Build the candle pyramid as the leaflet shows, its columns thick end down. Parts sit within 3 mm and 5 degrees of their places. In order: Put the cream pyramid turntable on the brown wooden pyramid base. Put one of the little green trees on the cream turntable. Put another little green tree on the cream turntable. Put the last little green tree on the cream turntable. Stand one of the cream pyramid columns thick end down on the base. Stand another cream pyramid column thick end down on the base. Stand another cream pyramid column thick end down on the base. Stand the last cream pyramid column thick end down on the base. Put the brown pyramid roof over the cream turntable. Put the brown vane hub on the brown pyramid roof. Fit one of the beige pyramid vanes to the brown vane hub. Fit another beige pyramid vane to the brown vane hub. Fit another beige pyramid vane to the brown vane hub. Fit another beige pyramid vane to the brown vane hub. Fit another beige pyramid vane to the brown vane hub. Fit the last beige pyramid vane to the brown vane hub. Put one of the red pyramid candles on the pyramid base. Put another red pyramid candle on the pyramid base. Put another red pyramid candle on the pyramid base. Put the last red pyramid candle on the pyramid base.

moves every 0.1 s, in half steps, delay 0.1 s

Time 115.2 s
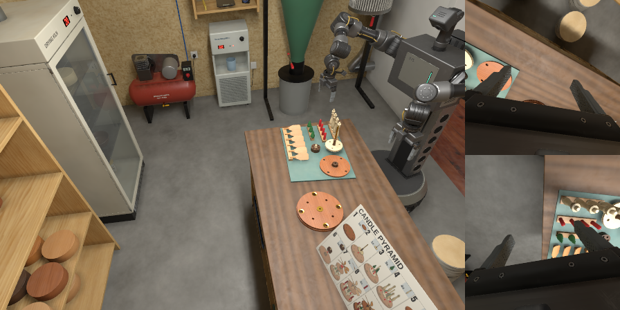C545 R620760617500600500533500406110e643677672 L671749484500600500533500406110e732669479

hold
R507496490500498500500
R519490474500494500500e512478476
R532482452500488500500e517468459
R544476436500484500500e519470447
R552472424500482500500e520476439
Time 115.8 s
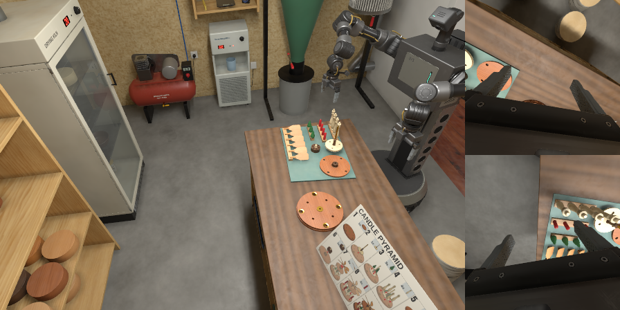C545 R624758611500600500538500408110e645674668 L671749484500600500533500406110e732669479

R554474423500482500500
R552472422500482500500
R552472422500482500500
R547474431500484500500
R539480445498486499500
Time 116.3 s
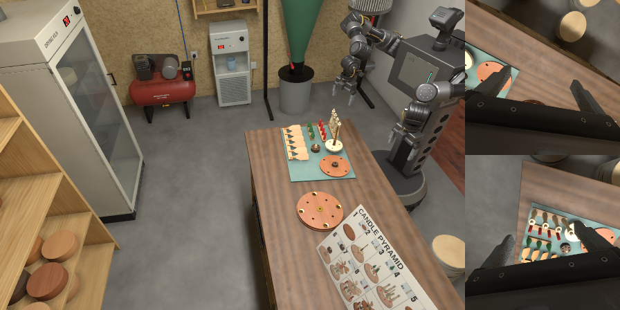C545 R637751591500600500552501415110e651668652 L671749484500600500533500406110e732669479

R524488466
hold
R501500498500500500500
hold
hold
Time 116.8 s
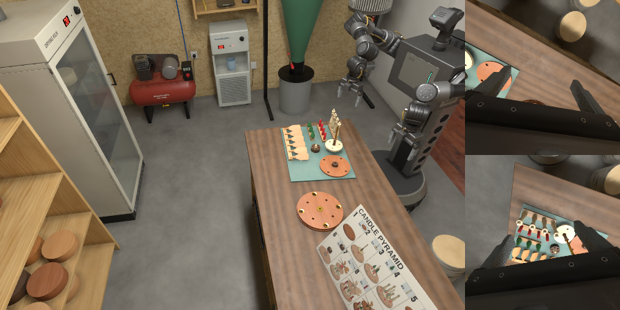C545 R641749585500600500556500417110e653667645 L671749484500600500533500406110e732669479

hold
B500500496
B500500490
B500500483
B500500477
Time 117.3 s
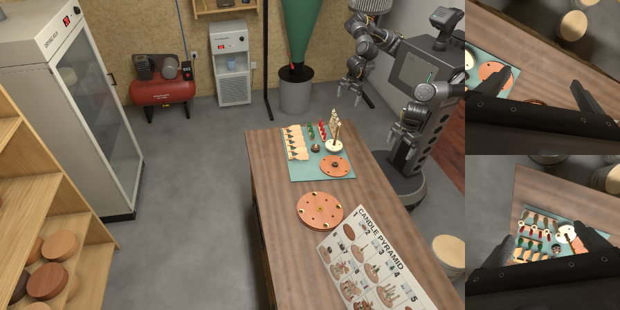C545 R641749587500600500555500416110e654667647 L668749486500600500531500405110e730669480

R499500504 B500500470
L499498502 B500500464
L499498504 B500500458
B500500452
B500500447
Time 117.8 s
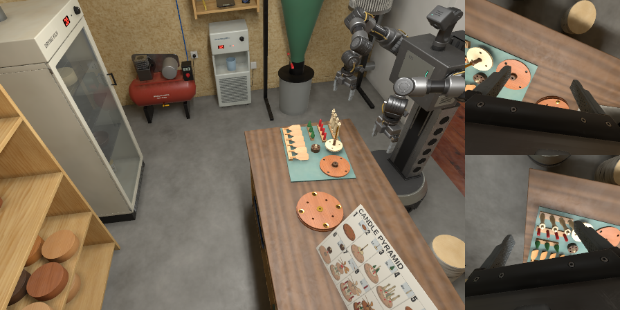C545 R638749604500600500544500410110e658667659 L653749499500600500519500402110e715668485

L499500502 B500500442
R501498503 B500500437
L499500502 B500500431
B500500428
B500500425
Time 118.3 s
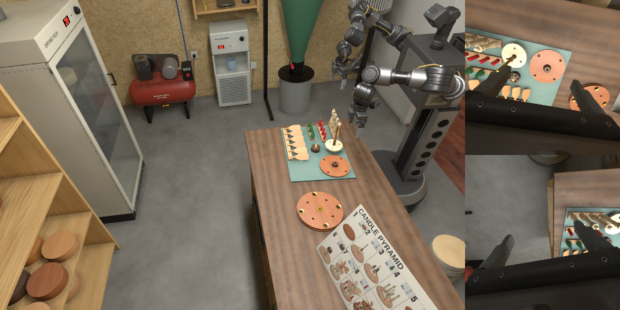C545 R638749633500600500522500402110e670667683 L629749529500600500497500400110e687669500

B500500421
R502500501 B500500417
B500500415
B500500414
B500500412
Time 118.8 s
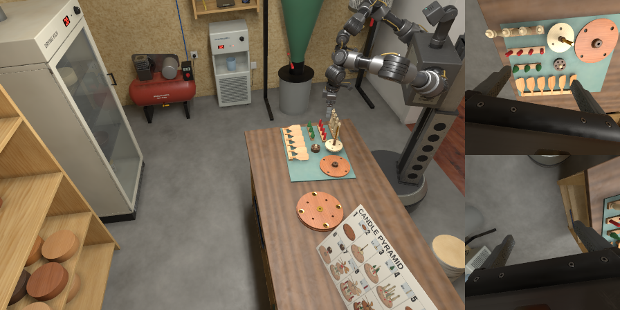C545 R648749671500600500493500400110e692667708 L609749573500600500468500405110e657669528

L501498503 B500500413
B500500411
B500500410
B500500412
B500500414
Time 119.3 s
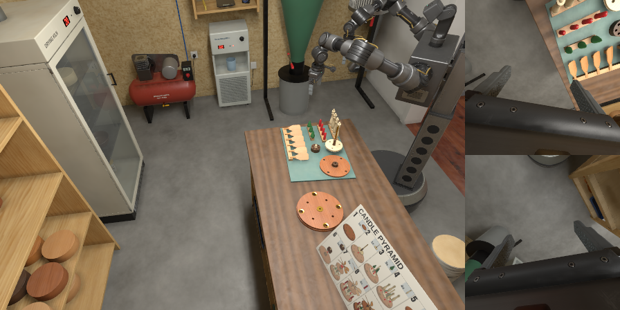C545 R671749706500600500462500408110e725667727 L603749626500600500439500420110e634668568

L501500498 B500500414
B500500416
B500500421
B500500423
B500500427
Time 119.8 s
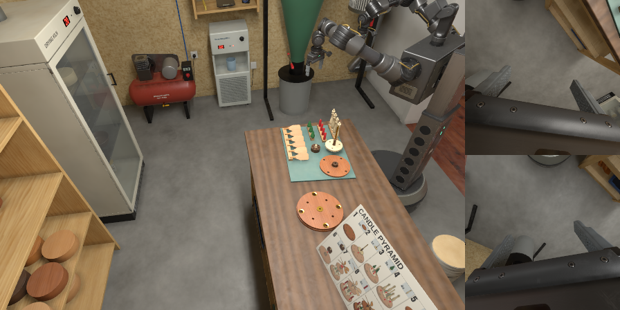C545 R702749730500600500436500423110e760667735 L613749675500600500418500442110e625669611

B500500432
L499498497 B500500436
B500500441
R498500499 L499500497 B500500445
B500500450
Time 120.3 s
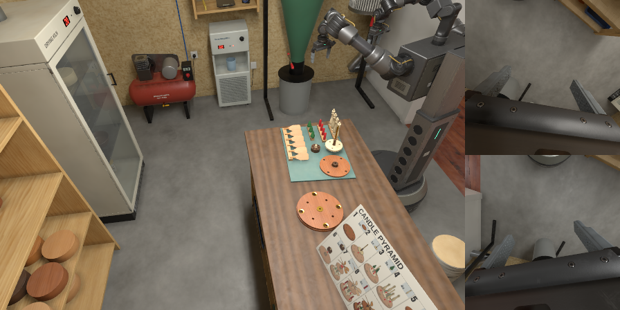C545 R731749743500600500419500441110e789667733 L631749709500600500407500463110e628668645

B500500456
B500500462
B500500469
L499500497 B500500475
R498498499 B500500482
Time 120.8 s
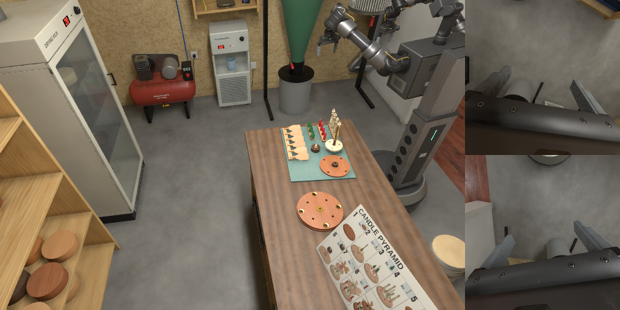C545 R749749747500600500412500453110e806667728 L645749728500600500403500477110e634669667

R496498499 L497500497 B500500489
hold
B502500502
B507500509
B513500517
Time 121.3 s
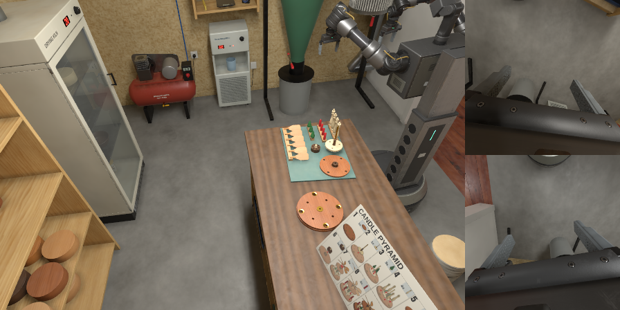C545 R751748747500600500411500455110e810667727 L648749731500600500402500479110e635669671

B518500524
L497502501 B524501531
R497502501 B530501539
L496500499 B535501545
B539502550
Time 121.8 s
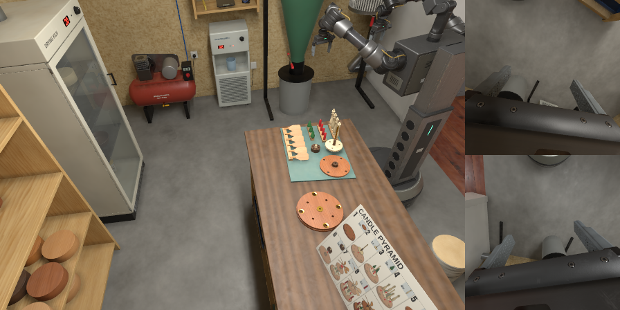C545 R735749756500600500416500446110e797667741 L633749729500600500405500469110e628669668

R497502501 B543502557
R496500499500498500500 B547503561
L499500497 B552503566
B555504570
B559504575
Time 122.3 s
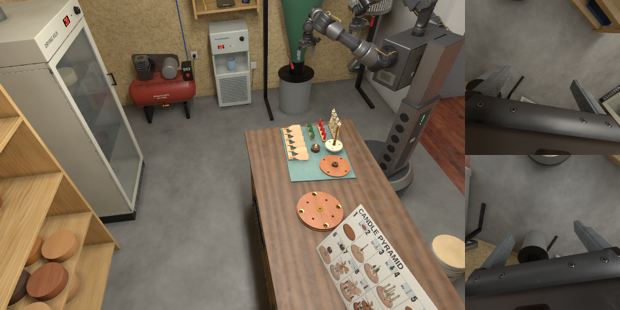C545 R697749769500600500430500428110e763667766 L605749720500600500414500449110e613669660

B561505579
B562505580
B565505583
B566505583
R498500499 B567506586
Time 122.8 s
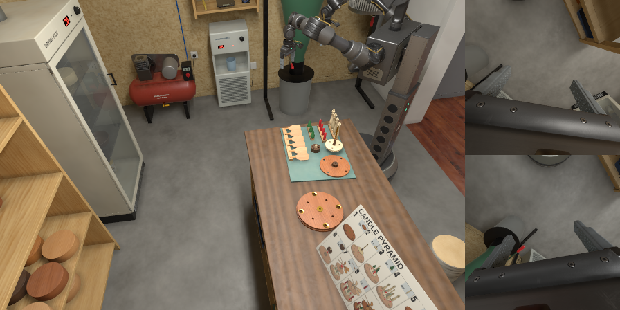C545 R645749773500600500455500411110e709667789 L570749698500600500433500426110e597669644

B567506587
L499500496 B568506586
B566505583
B566506584
B564506583
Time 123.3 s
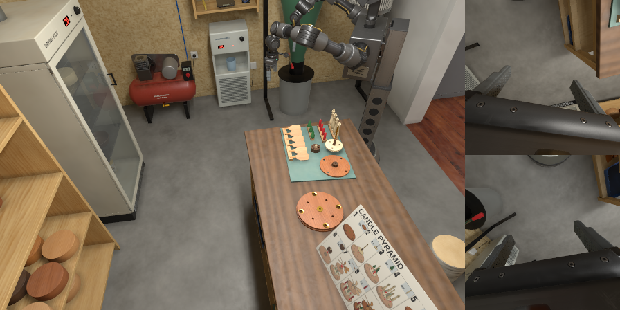C545 R589749759500600500485500401110e646667795 L542749665500600500459500409110e584669622

B563505581
B560505574
B558505573
B554504569
B550504562
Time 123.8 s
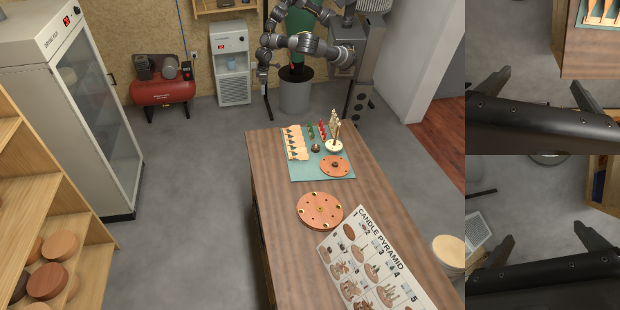C545 R545749732500600500514500401110e588667782 L527749629500600500487500401110e580669599

R504498501 B546503559
B541503552
L501498503 B537503545
B532502538
B527502530
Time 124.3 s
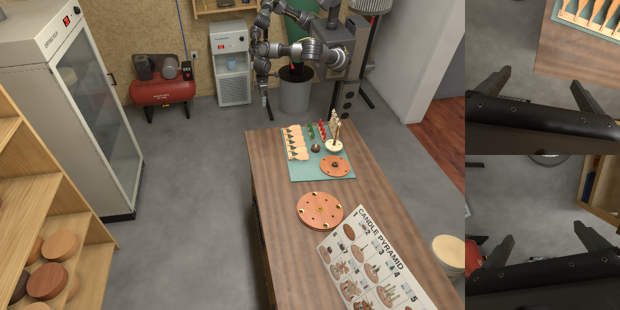C545 R520749706500600500534500406110e550667763 L524749601500600500508500400110e582669582

R503498503 B522501524
Re504494499 L501498503 B517501518
R501498504500502500500 L499500504 B510501510
L501498504 B505501506
R503498503 B505501502
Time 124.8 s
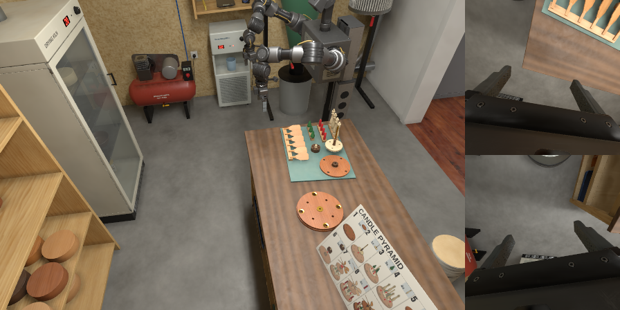C545 R511749695500600500540500408110e535667752 L522749591500600500516500401110e582669575

B513501502
B524501501
B536501496
B547500491
B556500490
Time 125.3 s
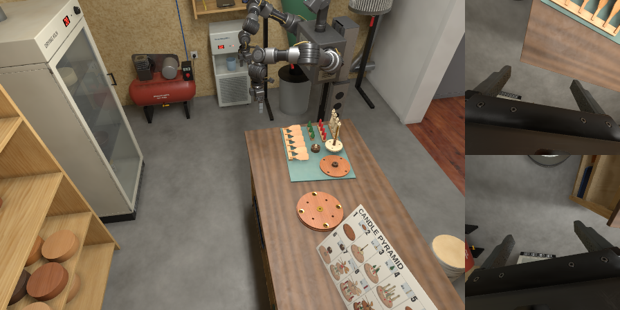C545 R501748691500600500542500409110e525667749 L514749586500600500518500402110e575669572

B562499491
B566499491
B567498492
B567498494
B565498495
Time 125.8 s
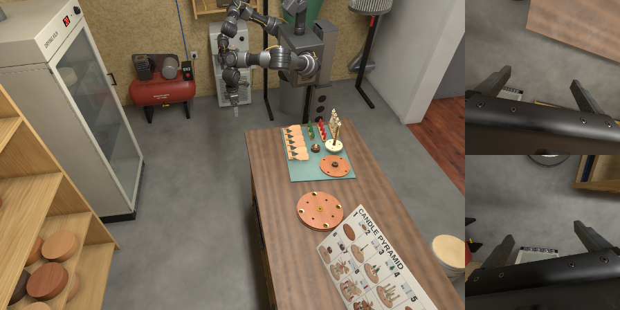C545 R467749687500600500541500409110e494667744 L479749582500600500516500401110e542669568

B559498497
B551498498
B542498500
B532499501
B520499502
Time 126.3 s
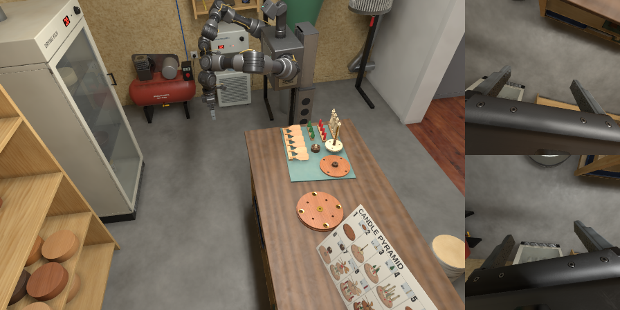C545 R440749684500600500540500408110e466667741 L450749580500600500515500401110e511669564

B509499502
hold
B501499502
B502499501
B503499501
